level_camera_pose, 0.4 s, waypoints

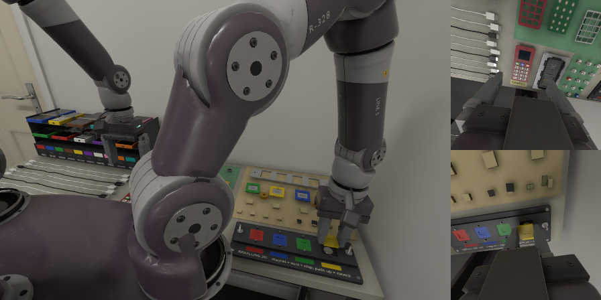R 244 388 349, 0 100 0, 98 0 -21, 32. L -268 294 530, 0 100 0, 98 0 -22, 94. Base. Camera 438, 0 44 90, 100 -1 0
R561597337500600500598500479032 L433574383500600500598500478094 B500500500

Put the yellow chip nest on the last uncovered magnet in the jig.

R561602336500600500597500476028
